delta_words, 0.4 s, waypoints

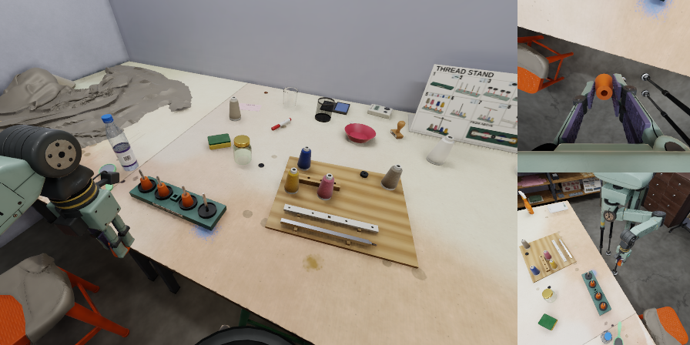R -307 442 260, 0 100 0, 99 0 -17, 28. Base. Camera 1347, 0 67 74, 100 0 0

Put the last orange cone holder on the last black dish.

R up 1 tipaway 0 close 28 B548502387
